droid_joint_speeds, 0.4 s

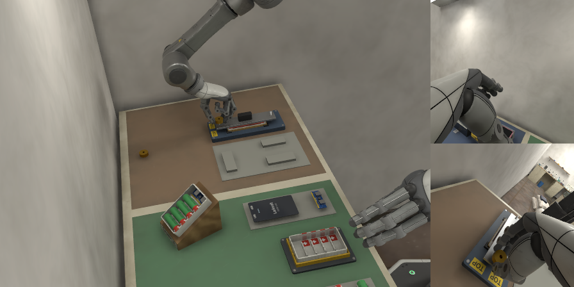R joints 25 75 -66 45 -74 89 -7, 327 -684 52, -1 -1 -100, -91 42 0, 18, tips 16 32 134, 27 65 136, 6 68 135, -11 47 60. L joints 18 25 -38 126 -15 -59 90, 611 68 340, 53 -61 -59, -85 -35 -40, 104, tips 9 10 133, 25 -112 135, 7 -113 135, -11 -113 131. Torso joints 915. Base. Camera 1149 425 944, -48 -66 -58, -76 64 -10

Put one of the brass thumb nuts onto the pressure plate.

[-0.48, -0.06, 0.48, -0.31, 1.02, -0.13, 1.24, 0.97, 0.000, 0.000, 0.000, 0.000, 0.000, 0.000, 0.000, 0.000, 0.000, 0.000, 0.000, 0.000, 0.00, 0.00, 0.00, 0.00, 0.00, 0.00, 0.00, 0.00, 0.000, 0.000, 0.000, 0.000, 0.000, 0.000, 0.000, 0.000, 0.000, 0.000, 0.000, 0.000, 0.000, 0.000, 0.000, 0.000]
